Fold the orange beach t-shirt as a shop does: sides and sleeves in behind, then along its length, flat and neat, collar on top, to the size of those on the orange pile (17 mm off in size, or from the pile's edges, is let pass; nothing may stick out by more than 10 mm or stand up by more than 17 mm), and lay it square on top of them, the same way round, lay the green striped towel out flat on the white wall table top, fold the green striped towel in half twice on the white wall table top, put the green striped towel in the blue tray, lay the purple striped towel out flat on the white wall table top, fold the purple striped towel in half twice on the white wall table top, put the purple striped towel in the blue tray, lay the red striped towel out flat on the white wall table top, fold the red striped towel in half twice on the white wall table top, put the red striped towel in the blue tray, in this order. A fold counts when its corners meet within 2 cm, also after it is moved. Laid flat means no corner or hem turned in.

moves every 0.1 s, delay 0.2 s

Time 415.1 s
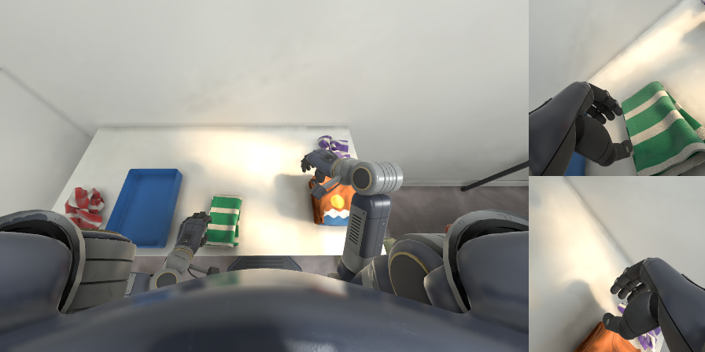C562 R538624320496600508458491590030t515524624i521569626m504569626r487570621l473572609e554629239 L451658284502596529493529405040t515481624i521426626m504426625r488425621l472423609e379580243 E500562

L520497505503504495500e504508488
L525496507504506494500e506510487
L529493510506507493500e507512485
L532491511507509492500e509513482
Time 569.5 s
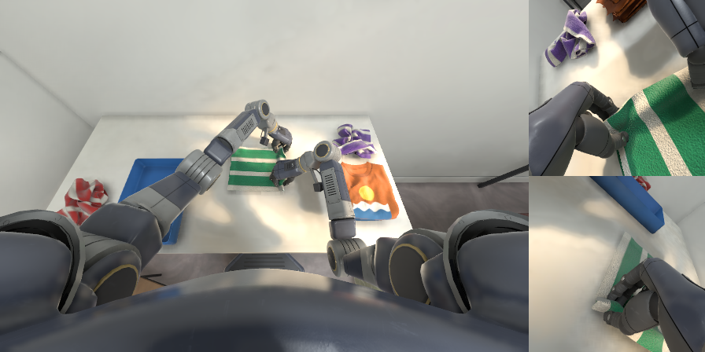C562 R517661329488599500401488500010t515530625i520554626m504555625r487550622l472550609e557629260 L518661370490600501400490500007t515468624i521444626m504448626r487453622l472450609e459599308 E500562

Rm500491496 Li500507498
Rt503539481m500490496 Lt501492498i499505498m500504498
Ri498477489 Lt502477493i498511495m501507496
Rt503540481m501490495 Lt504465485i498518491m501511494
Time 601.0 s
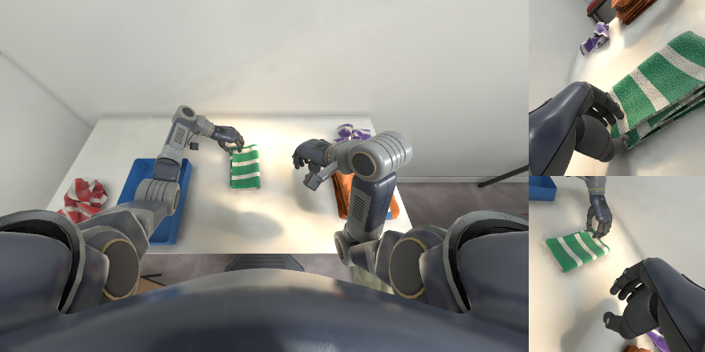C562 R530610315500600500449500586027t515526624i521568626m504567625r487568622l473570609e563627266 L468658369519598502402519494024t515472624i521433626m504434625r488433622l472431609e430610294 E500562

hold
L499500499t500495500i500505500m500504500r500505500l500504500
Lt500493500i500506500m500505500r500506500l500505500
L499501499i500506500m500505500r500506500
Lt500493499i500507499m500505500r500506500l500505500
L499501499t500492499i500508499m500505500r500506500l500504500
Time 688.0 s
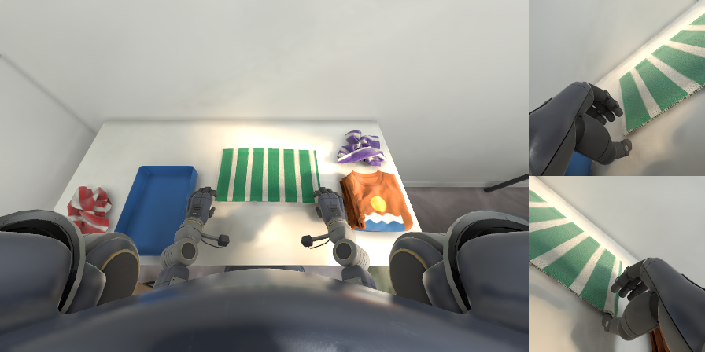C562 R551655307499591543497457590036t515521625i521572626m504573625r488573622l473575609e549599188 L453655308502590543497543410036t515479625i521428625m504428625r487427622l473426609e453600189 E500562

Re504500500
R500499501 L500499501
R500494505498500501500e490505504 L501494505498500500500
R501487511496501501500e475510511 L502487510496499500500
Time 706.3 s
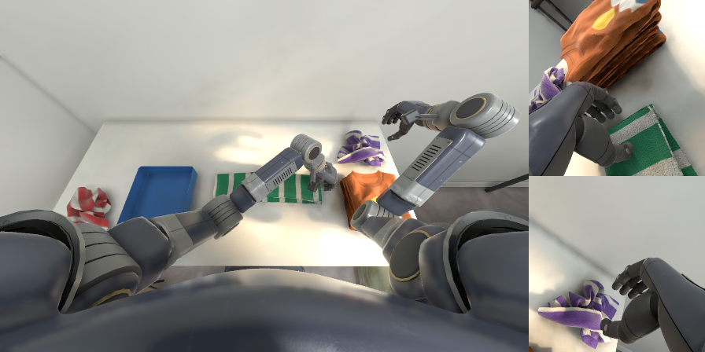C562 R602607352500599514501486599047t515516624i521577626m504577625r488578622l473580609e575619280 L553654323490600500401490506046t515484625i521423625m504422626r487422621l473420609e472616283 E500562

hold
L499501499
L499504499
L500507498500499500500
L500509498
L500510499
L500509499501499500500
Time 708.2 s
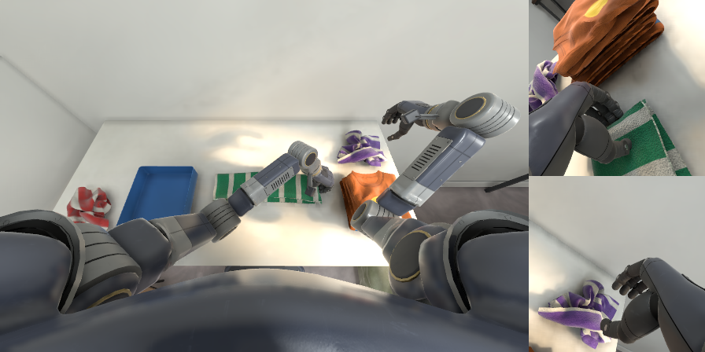C562 R602607352500599514501486599047t515516624i521577626m504577625r488578622l473580609e575619280 L552661323491600500400491504031t515477625i521431625m504431626r487431621l472427609e470618281 E500562

L496501499t500494500i500506500m500506500r500505500l500505500
L496500499t500493500i500506500m500506500r500505500l500505500
L496501500t500493499i500506499m500506499r500505500l500506500
L496501500t500493499i500506500m500507499r500505500l500506500
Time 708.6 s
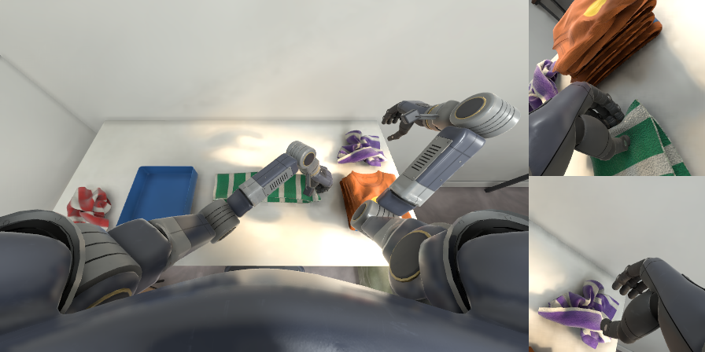C562 R602607352500599514501486599047t515516624i521577626m504577625r488578622l473580609e575619280 L551661323491600500401491504019t515472625i521437626m504438626r487437621l472434609e469619281 E500562

L496501499t500493499i500505500m500506499r500505500l500506500
L496501499i500505500m500506500r500505500l500506500
L496501499t500498500i500507500m500506500r500505500l500506500
L495501499i500507499m500506499r500505500l501506500
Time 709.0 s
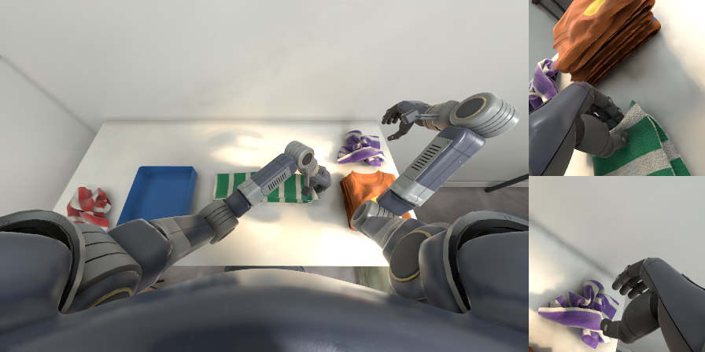C562 R602607352500599514501486599047t515516624i521577626m504577625r488578622l473580609e575619280 L550661323491600500400491504009t515467625i521443626m504444626r487444622l472441609e469619280 E500562

Li500509498m500508499r500505500l501506500
Lt501490498i499507498m500504498r500506500l500505500
Lt502480495i499508497m500505497r500504500
Lt503473491i498512495m501507496
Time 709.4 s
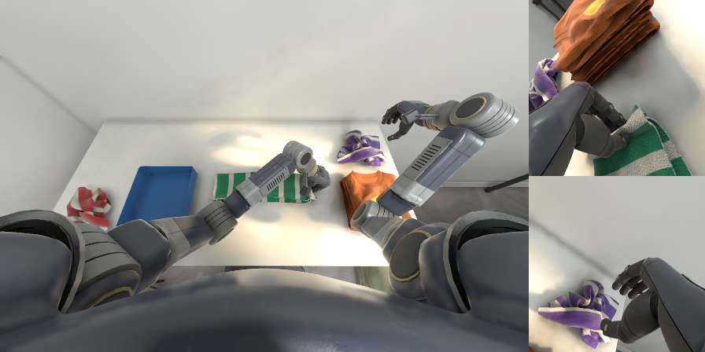C562 R602607353500599514501486599047t515516624i521577626m504577625r488578622l473580609e575619280 L549660323491600500400491504006t514470626i522449626m504449627r487450622l472449610e468619280 E500562

Lt503473490
Li499514494
hold
Lt503474491
hold
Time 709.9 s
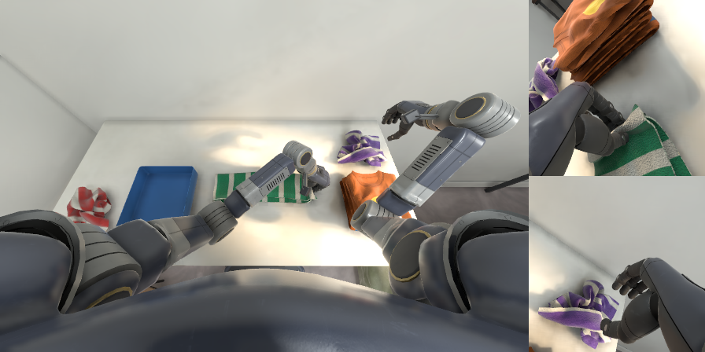C562 R602607353500599515501485599047t515516624i521577626m504577625r488578622l473580609e575619280 L549660323491600500400491504004t515467625i522449626m504449626r487453622l472451610e468619280 E500562

L499501499i497513495
L497497499
L495491499
L492484499500500498500i499514495m500508496
L489478499
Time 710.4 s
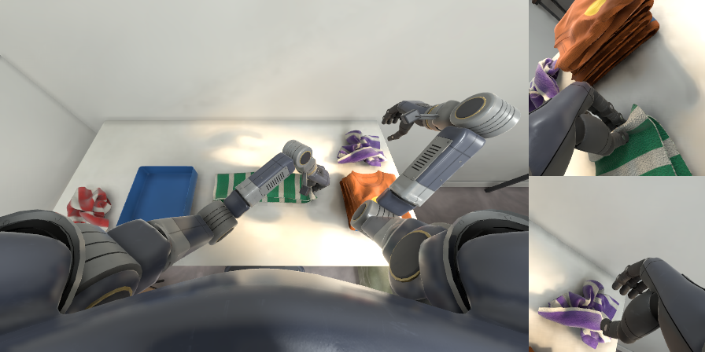C562 R602607352500599514501486599047t515516624i521577626m504577625r488578622l473580609e575619280 L548659323491600500401491504003t514467625i521449626m504449626r487453622l472451610e468619280 E500562

L485475499500500497500
L483474499500500497500t503474490
L480474500500500496500m501509496
L479475500500500496500
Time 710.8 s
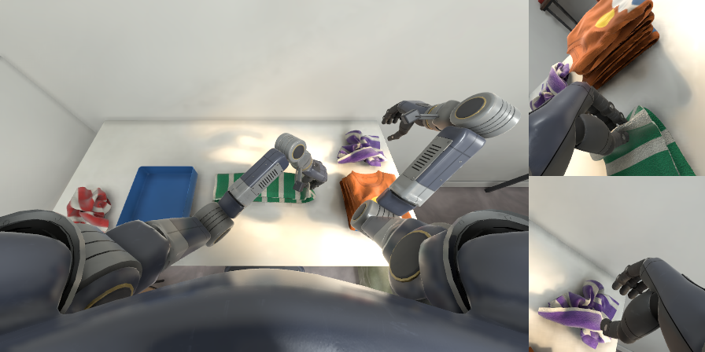C562 R602607352500599514501486599047t515516624i521577626m504577625r488578622l473580609e575619280 L543650323494600501400494504003t515467625i523449626m503449626r487453622l472451610e465621279 E500562

L477478500499499497500t502474491
L475480499499499497500m502508496
L474481499500500496500
L472483499500500496500t502473491i497515494
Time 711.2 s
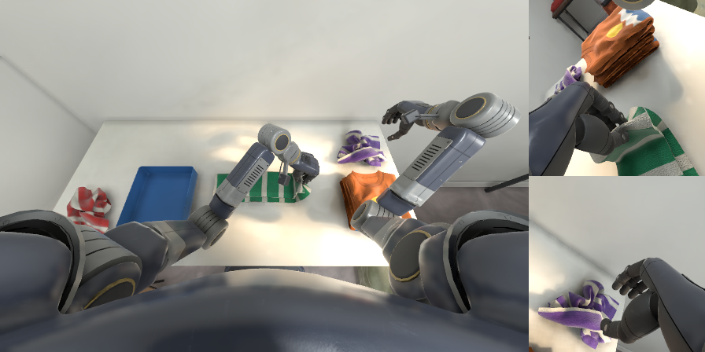C562 R602607352500599514501486599047t515516624i521577626m504577625r488578622l473580609e575619280 L534640323500600500400500503002t515467625i523449626m502450626r487453622l472451610e461622278 E500562

L471484500500500496500
L470487500500500496500t502474490m501509496
L470492500499500497500t502473490
L469496499499500497500m501510495
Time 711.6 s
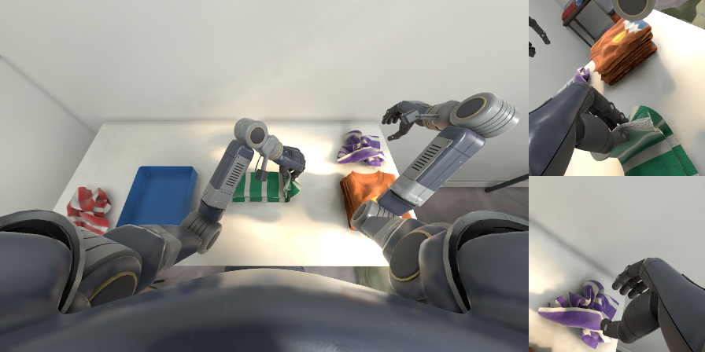C562 R602607352500599514501486599047t515516624i521577626m504577625r488578622l473580609e575619280 L522632323507600501400507503002t516466626i524449626m504449627r487453622l472451610e457624275 E500562

L469498499500500496500
L468499500500500496500
L467500500500500496500
L467500500500499497500
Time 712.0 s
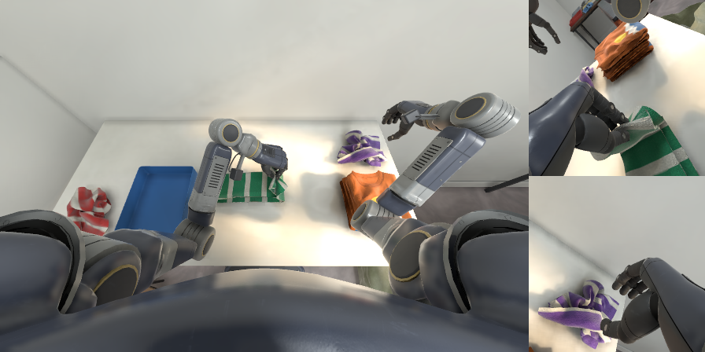C562 R602607352500599514501486599047t515516624i521577626m504577625r488578622l473580609e575619280 L509631323512599500401512502002t516466626i525449626m503449627r487453622l472451610e453626270 E500562

L468501499499499497500
L469502499499500496500
L470506500500500496500
L470509500500500496500
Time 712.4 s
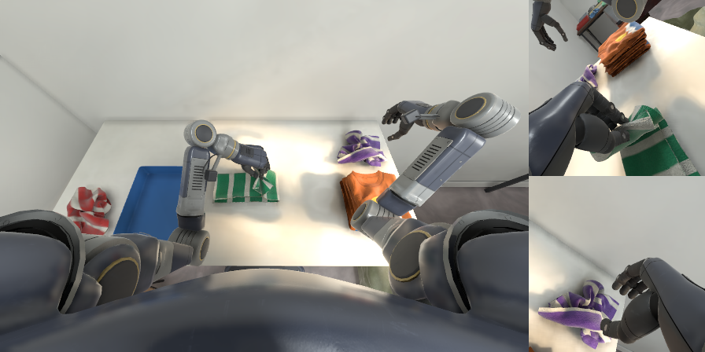C562 R602607352500599514501486599047t515516624i521577626m504577625r488578622l473580609e575619280 L495631323518598500402518501002t516466626i525449626m503449627r487453622l472451610e450627266 E500562

L470513499500500496500
L471515499500500496500
L472515500500500496500
L472516500500500496500
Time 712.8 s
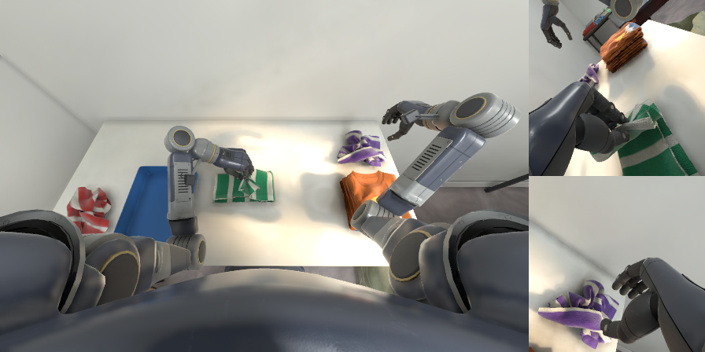C562 R602607352500599514501486599047t515516624i521577626m504577625r488578622l473580609e575619280 L483636324524597500403524501002t516466626i525449626m503449627r487453622l472451610e448628262 E500562

L473517500500499496500
L475518499500500496500
L475520499500500497500
L476520499500500497500
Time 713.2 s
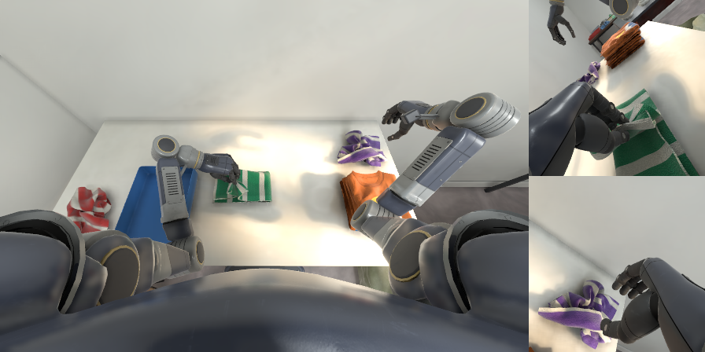C562 R602607352500599514501486599047t515516624i521577626m504577625r488578622l473580609e575619280 L471643324531595500405531501002t516466626i525449626m503449627r487453622l472451610e447629259 E500562

L479519499500500497500
L482517500500500497500
L486513500
L491509499500500499500
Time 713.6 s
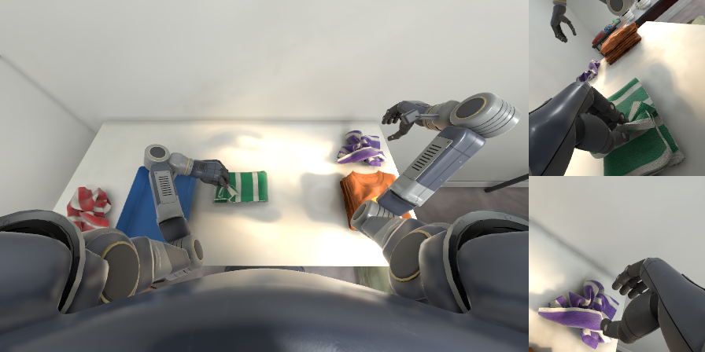C562 R602607352500599514501486599047t515516624i521577626m504577625r488578622l473580609e576619280 L462652324536593500407536501002t516466626i525449626m503449627r487453622l472451610e446629259 E500562

L496504499
hold
hold
hold
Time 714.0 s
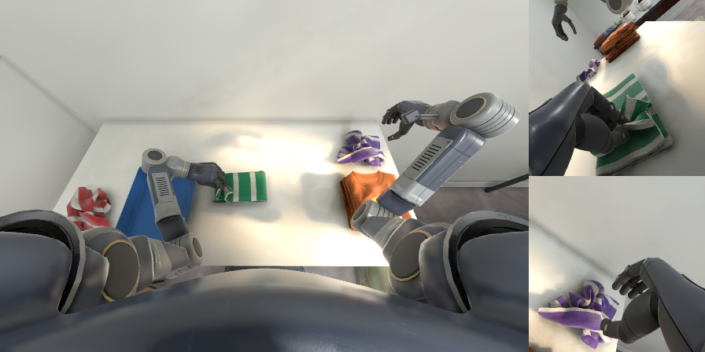C562 R602607352500599514501486599047t515516624i521577626m504577625r488578622l473580609e576619280 L459655324537593500407537501002t516466626i525449626m503449627r487453622l472451610e445628260 E500562

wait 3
L499501500500500498500
L497501500500501497500
L496500500500503496500e492498505
L496500499500504495500e485498503
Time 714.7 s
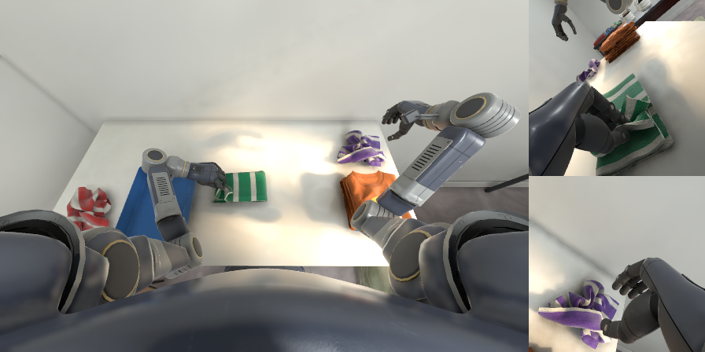C562 R602607352500599514501486599047t515516624i521577626m504577625r488578622l473580609e575619280 L459655324538592500408538501002t516466626i525449626m503449627r487453622l472451610e445628261 E500562

L495501499500504494500e483498503
L494501499500503494500e484497504
L495500499499503495500e487497503
L497500499500502496500e490498503
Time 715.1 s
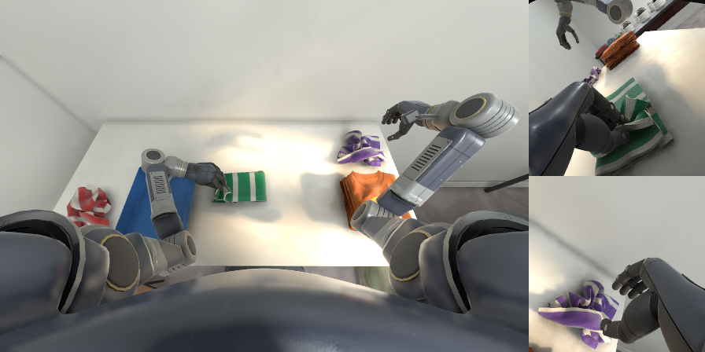C562 R602607352500599514501486599047t515516624i521577626m504577625r488578622l473580609e575619280 L457656324545589498411545506002t516466626i525449626m503449627r487453622l472451610e440628262 E500562

L499500499500501498500
hold
hold
Lt501477492i495512496m501507496r500498500l500498500
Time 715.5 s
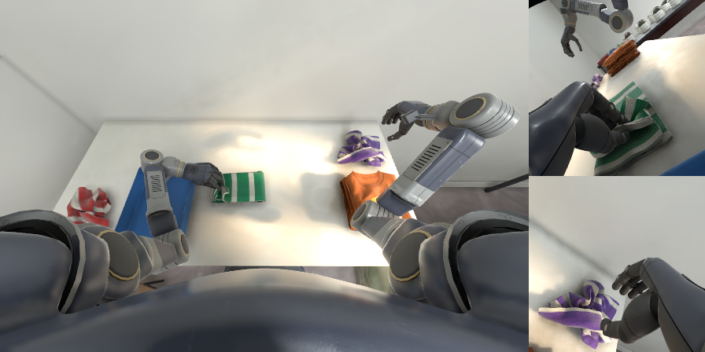C562 R602607352500599514501486599047t515516624i521577626m504577625r488578622l473580609e576619280 L456656324550587496414550508002t516466626i525449626m503449627r487453622l472451610e436627263 E500562

Lt500492496i497499499m500494498r500492500l498489501
Lt500510499i499484500m500483499r500477501l499476501
Lt500516499i499478500m501480499r500474501l501476500
Lt500518500i499478499m501485499r501483499l502485499
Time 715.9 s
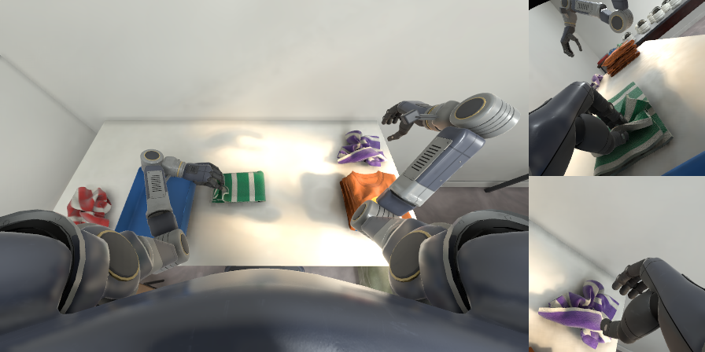C562 R602607352500599514501486599047t515516624i521577626m504577625r488578622l473580609e575619280 L456656324550587496414550508005t514466625i522447626m503445626r487447622l471444610e436627263 E500562

Lt500509499i499488498m500491499r500492499l502493498
Lt500502500i500496499m500496500
hold
Ll500499500
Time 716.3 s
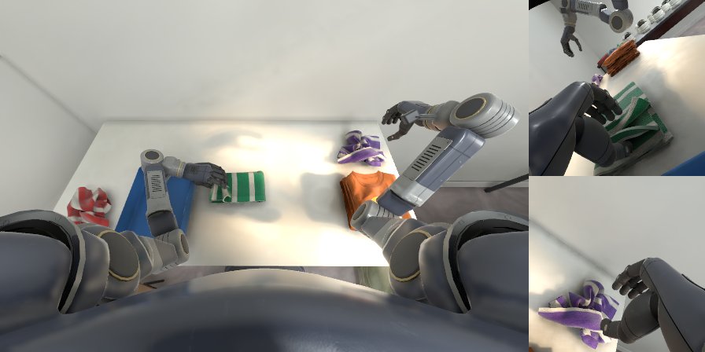C562 R602607352500599514501486599047t515516624i521577626m504577625r488578622l473580609e575619280 L456656324550587496414550508042t515482624i521424625m504426625r487425622l473424609e436627263 E500562

Li500501500
hold
L499499499
L498498499
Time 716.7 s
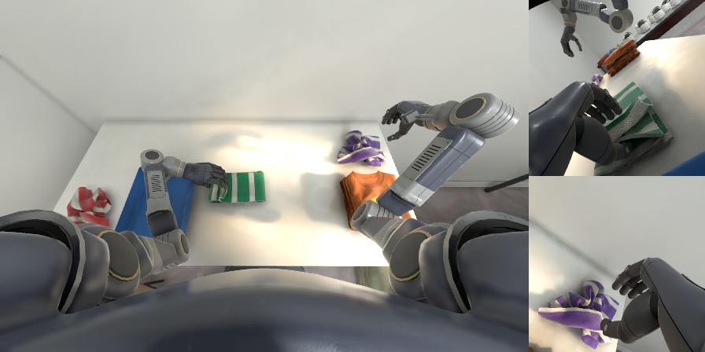C562 R602607352500599514501486599047t515516624i521577626m504577625r488578622l473580609e576619280 L456656324550587496414550508042t515482625i521424625m504425625r487424622l473422609e436627263 E500562

L497497500
L497497500e494499500
L498498499e494499499
L498498499e496499500
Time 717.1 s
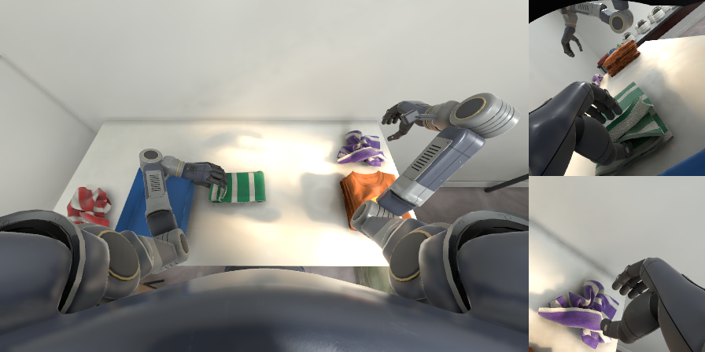C562 R602607352500599514501486599047t515516624i521577626m504577625r488578622l473580609e575619280 L456655324550587496414550508042t515482625i521425625m504425625r487424622l473422609e436627263 E500562

L498497499e496499500
L497497499
L497497499
L498498499
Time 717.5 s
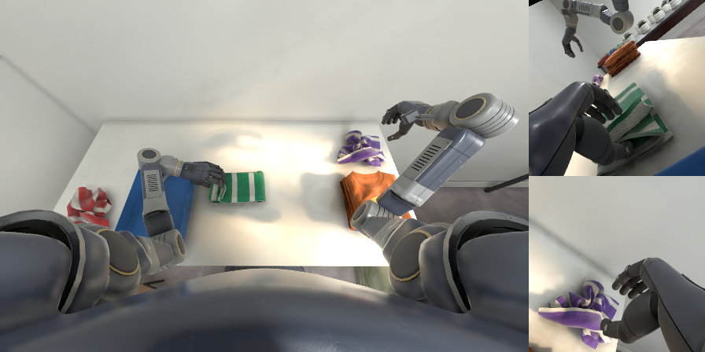C562 R602607352500599514501486599047t515516624i521577626m504577625r488578622l473580609e575619280 L455654324550587496414550508042t515482625i521425625m504425625r487424622l473422609e434627263 E500562

L498498499
hold
hold
hold
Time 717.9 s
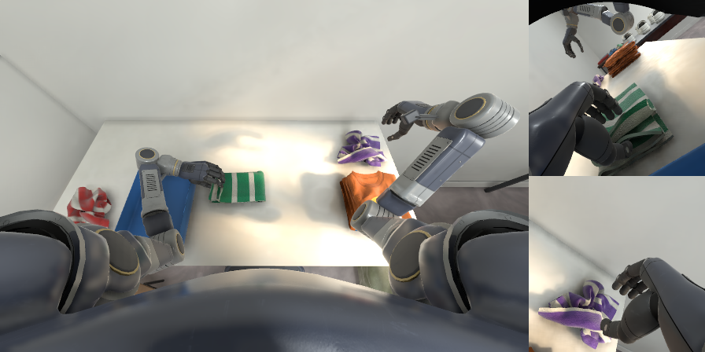C562 R602607352500599514501486599047t515516624i521577626m504577625r488578622l473580609e576619280 L454653324550587496414550508042t515482625i521425625m504425625r487424622l473422609e433626263 E500562

hold
hold
hold
hold
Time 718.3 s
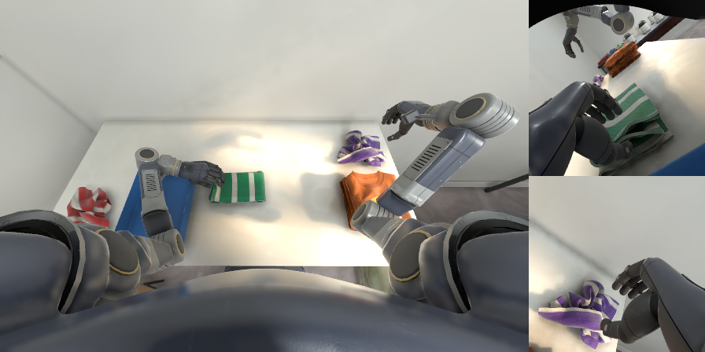C562 R602607352500599514501486599047t515516624i521577626m504577625r488578622l473580609e576619280 L454653324550587496414550508042t515482625i521425625m504425625r487424622l473422609e433626263 E500562

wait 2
L498499499500499501500e496500499
L496498499e495499498
L493497499501499502500e495499499
L492496499501498504500e496499499
L491496499500498504500e496499499
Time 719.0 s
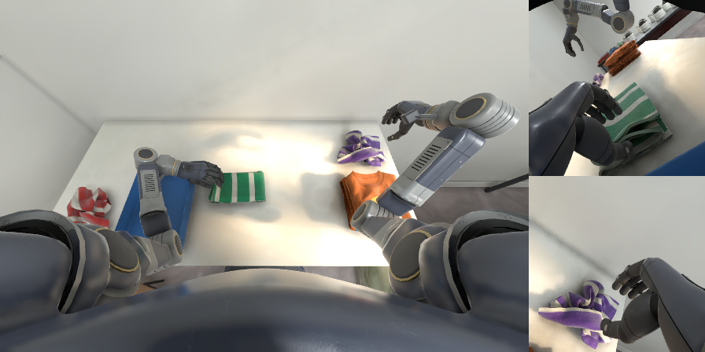C562 R602607352500599514501486599047t515516624i521577626m504577625r488578622l473580609e576619280 L453653324549587496413549507042t515482625i521425625m504425625r487424622l473422609e432626262 E500562

L490495499500498504500e495499500
L490493499500498504500e494499499
L491492499500498504500e493499499
L493492499500498504500e494499499
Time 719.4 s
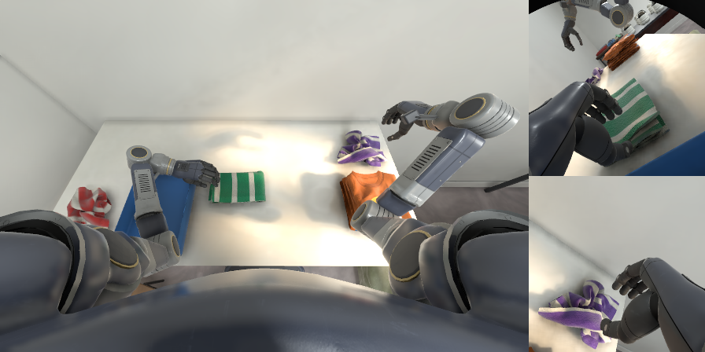C562 R602607352500599514501486599047t515516624i521577626m504577625r488578622l473580609e575619280 L448651324543590498410543504042t515482625i521425625m504425625r487424622l473422609e431626261 E500562

L494493499501499503500e494498499
L495494499501499502500
L496495500500499501500
hold
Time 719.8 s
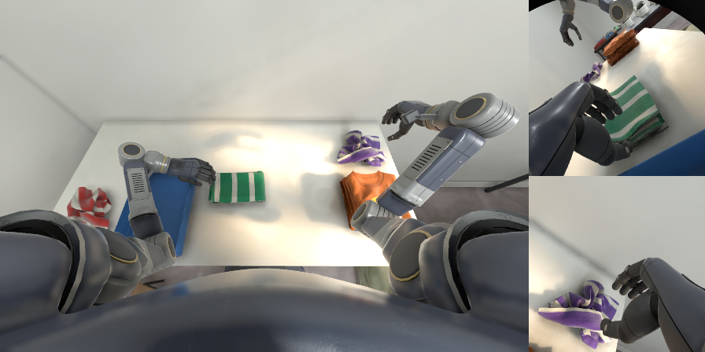C562 R602607352500599514501486599047t515516624i521577626m504577625r488578622l473580609e576619280 L445648324538592499408538503042t515482625i521425625m504425625r487424622l473422609e428626261 E500562

L500499499
hold
hold
L500498498500497501500t500495500i500504500m500505500r500505500l500505500
L500497497500494501500t500494500r500506500l500506500
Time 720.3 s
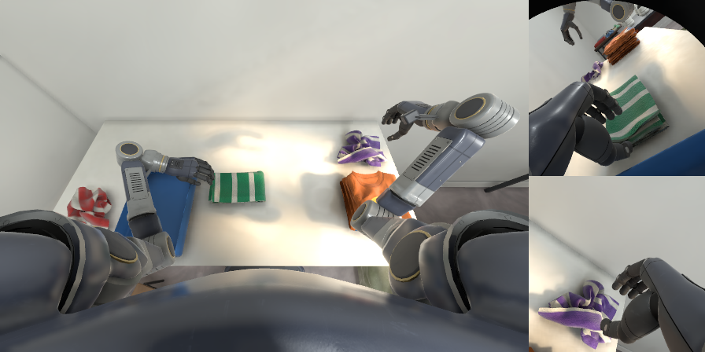C562 R602607352500599514501486599047t515516624i521577626m504577625r488578622l473580609e576619280 L444647324538593499407538502042t515482625i521425625m504425625r487424622l473422609e428625261 E500562

L500496495500490501500i500504500m500505500r500506500l500505500
L501495493500487501500t500495500i500504500m500505500r500505500l500505500
L501495492500485501500i500504500
L502495493500483501500t500498499i500501500m500501499
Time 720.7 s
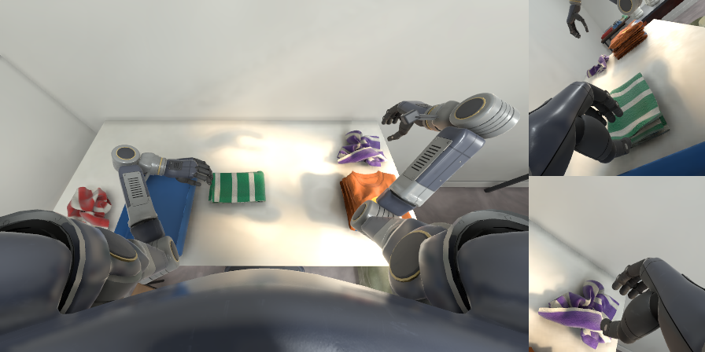C562 R602607352500599514501486599047t515516624i521577626m504577625r488578622l473580609e576619280 L444646323536593503407536491031t515476625i521429625m504430625r487431622l473428609e431627258 E500562

L502496493500482501500t501491498i500504499m500503499
L502497492500483501500t500497499i500501500m500501500
L503497492500483501500t500492498i500504499m500503499
L504498492500483500500t499504501i500500501m500499501
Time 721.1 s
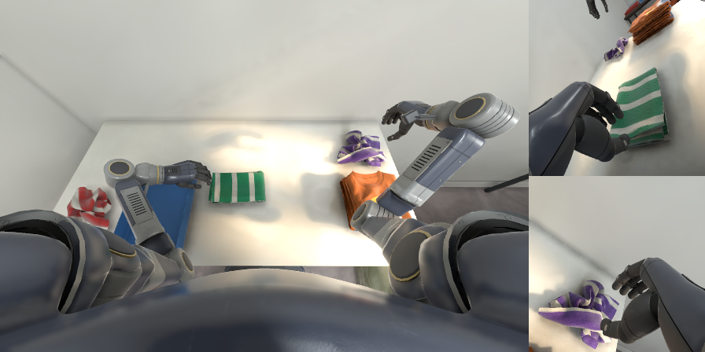C562 R602607353500599514501486599047t515516624i521577626m504577625r488578622l473580609e576619280 L445644321533594512412535468020t516469623i521434625m504434625r487433622l473431609e441629250 E500562

L503498492500483500500
L503499492500483500500
L505500492500483500500
L506501491500483500500
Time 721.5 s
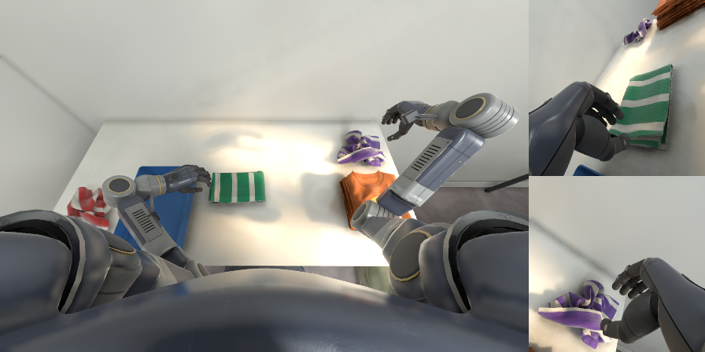C562 R602607353500599514501486599047t515516624i521577626m504577625r488578622l473580609e575619280 L446643318528594520423535446022t515471624i521434626m504434626r487433622l473431609e454629243 E500562

L507501491500482500500e543487485
L509502490500482500500
L511503490501483500500
L511504490501483500500
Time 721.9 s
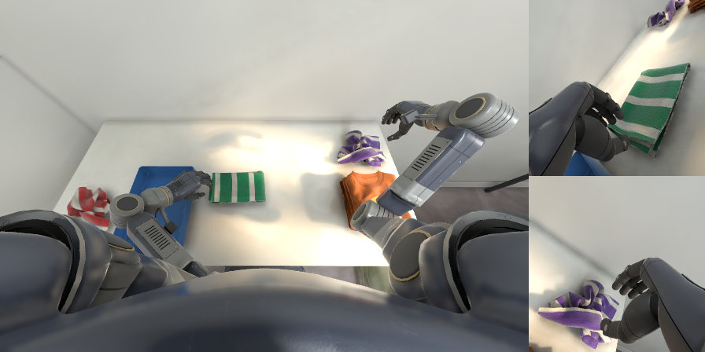C562 R602607353500599514501486599047t515516624i521577626m504577625r488578622l473580609e575619280 L449644315522594527441535427024t515472624i521434626m504434626r487433622l473431609e471625236 E500562

L510505490501482499500
L510506491501483499500e547463494
L509507493501483500500e544461499
L507508495501483500500e536461498
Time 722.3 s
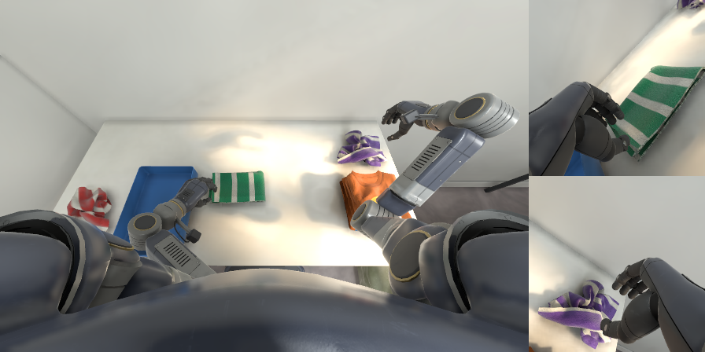C562 R602607353500599514501486599047t515516624i521577626m504577625r488578622l473580609e575619281 L454646311515593533463536415024t515472624i521434626m504434626r487433622l473431609e491613229 E500562

L505510495501483499500e528464498
L502512497502483499500e523468501
L500517499503485500500e515478503
L498521501503488500500e509489504
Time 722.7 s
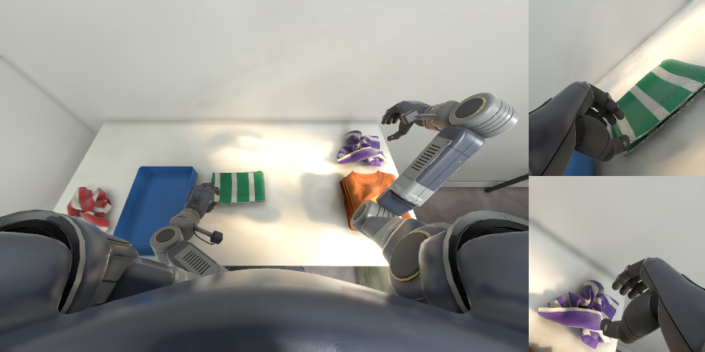C562 R602607353500599514501486599047t515516624i521577626m504577625r488578622l473580609e575619280 L456650309506593537486538408024t515472624i521434626m504434626r487433622l473431609e507596228 E500562

R499499499 L498518503502493500500
L499511504
hold
L499501500
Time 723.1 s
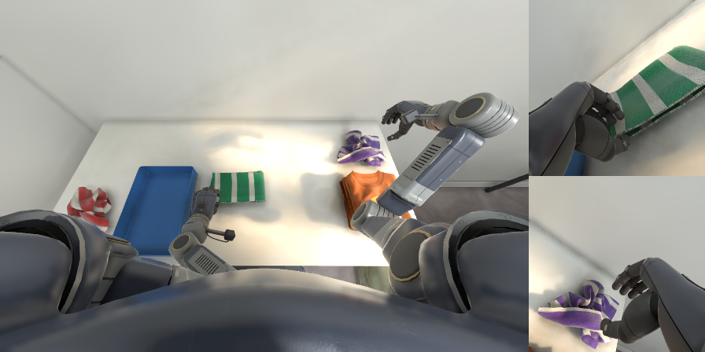C562 R602607353500599514501486599047t515516624i521577626m504577625r488578622l473580609e575619281 L456658310500591541500541409024t515472624i521434626m504434626r487433622l473431609e511591230 E500562

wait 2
Lt500496500i500505500m500505500r500505500l500504500
L499499500t500495500i500506500m500506500r500506500l500505500
L499498500i500507499m500506499r500506500l500505500
L499498500t500496500i500507499m500506499r500506500l500505500
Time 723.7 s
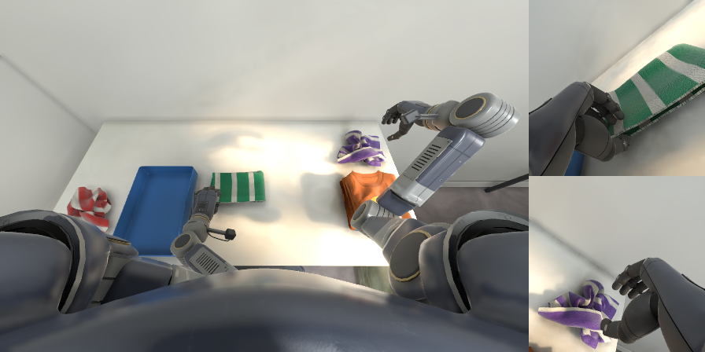C562 R602607353500599514501486599047t515516624i521577626m504577625r488578622l473580609e575619281 L456658311500591541500541409022t515472624i521435626m504435626r487434622l472432609e511592230 E500562

Lt500496500m500506500r500506500l500505500
L499499500t500496500i500504500r500506500l500505500
Lt500496500i500504500m500505500r500506499l500505500
Lt500495500i500504500m500506499r500506499l500505500
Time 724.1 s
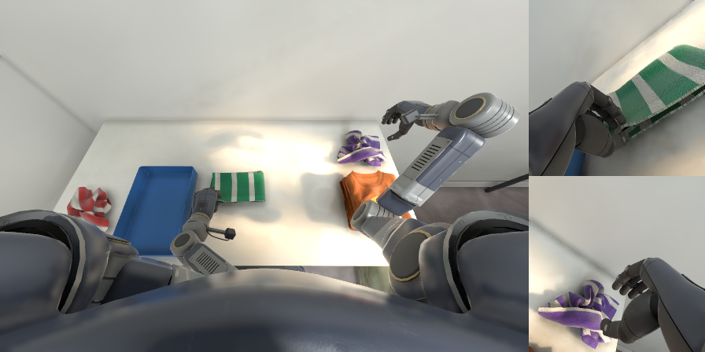C562 R602607353500599514501486599047t515516624i521577626m504577625r488578622l473580609e575619281 L456658311500591541500541409008t515466624i521444625m504443625r487443622l472439609e511592230 E500562

Lt500495500i500505500m500506500r501506500l500505500
Lt500494500i500506500m500506500l500505500
Li500507499m500506499r500503500l500505500
Lt501491498m500504498
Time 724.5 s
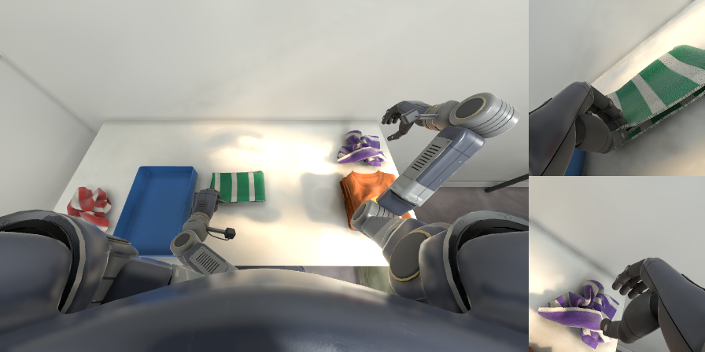C562 R602607353500599514501486599047t515516624i521577626m504577625r488578622l473580609e575619281 L456658311500591541500541409002t515463625i521446626m504447626r487450622l472446609e511592230 E500562

Lt501485496i499508498m501506497
Lt502481493i498510496m501508496l501501500
Lt502481493
hold
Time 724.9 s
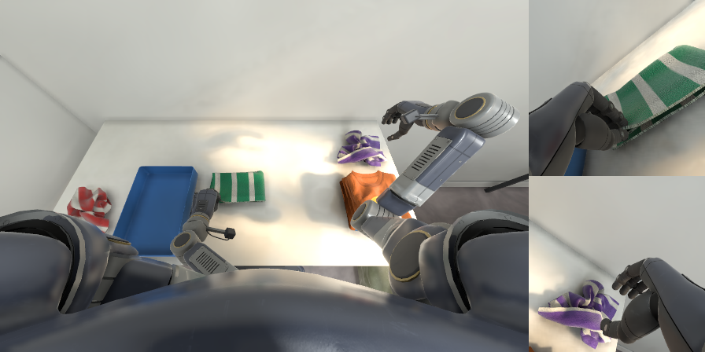C562 R602607353500599514501486599047t515516624i521577626m504577625r488578622l473580609e575619281 L456658311500591541500541409000t515463626i522448626m504448627r487453622l472450609e511592230 E500562

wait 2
L498499500
L496499500
L495499500
L495499499
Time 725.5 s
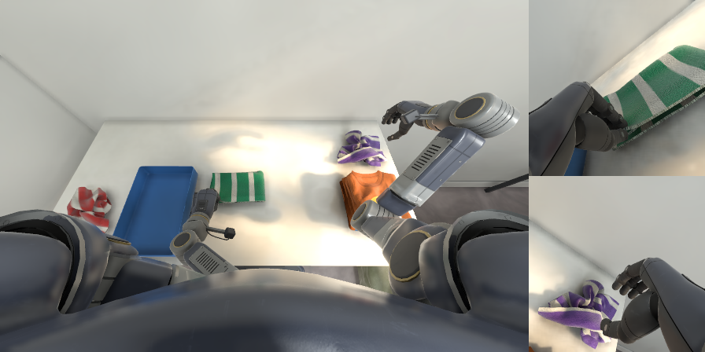C562 R602607353500599514501486599047t515516624i521577626m504577625r488578622l473580609e575619281 L455657312500591541499541409000t514464626i521450625m504449627r487453622l473451609e511592230 E500562

L495499500
L495499500
L496499500
L496499499
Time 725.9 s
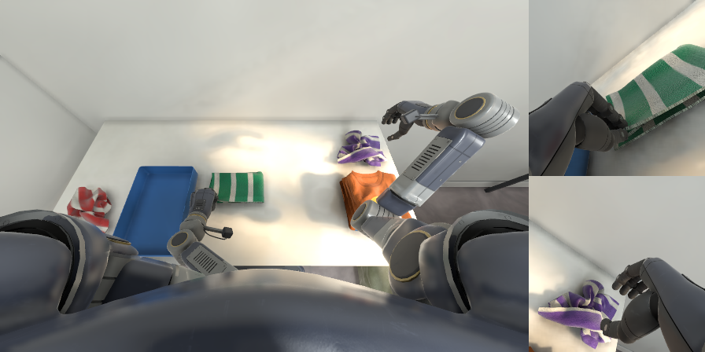C562 R602607353500599514501486599047t515516624i521577626m504577625r488578622l473580609e575619281 L454657312500591541500541409000t514464626i521450625m504449627r487453622l473451609e510593230 E500562

hold
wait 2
Lt502483495i499506498m500505497r500498500l499498500
Lt501495497i500493501m500495498r500489501l497491501
Lt501508499i500484501m500485499r499478502l499482501
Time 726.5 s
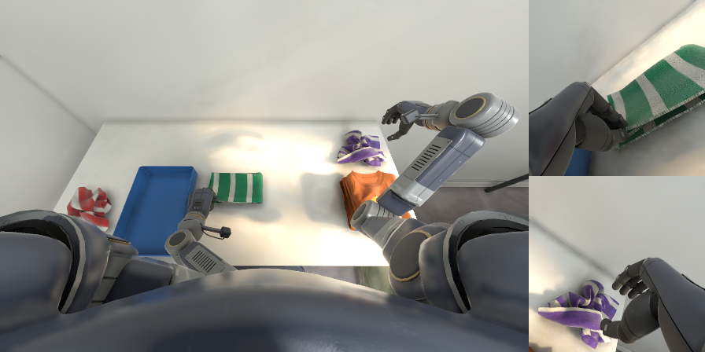C562 R602607353500599514501486599047t515516624i521577626m504577625r488578622l473580609e575619281 L453657312500591541500541409000t514464626i521450625m504449627r487453622l473451609e510594231 E500562

Lt501513499i500481500m501480500r500481500l500481500
Lt500514500i500485499m500486500r501488499l501489499
Li500492499m500495499r501495499l501493499
Lt500503500
